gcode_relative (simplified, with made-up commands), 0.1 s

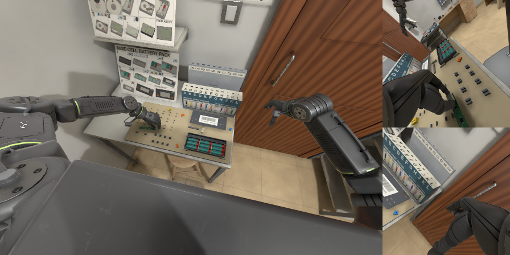R 526 -262 215, 0 0 -100, 99 14 0, 81, tips 13 -10 103, 18 89 104, 3 89 105, -11 90 102, -24 88 86. L 433 285 62, 0 0 -100, -15 99 0, 5, tips 13 -27 105, 13 -51 106, 5 -37 54, -8 -34 49, -18 -34 44. Base. Head 12 60. Camera 118 15 695, 49 10 -87, 21 -98 0

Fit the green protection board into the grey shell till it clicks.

T1 G91 G1 X0.2 Y-0.5 Z-0.2
T2 G91 G1 X1.0 Y-32.0 Z0.0 A-0.1 B0.0 C-0.8 S0.0
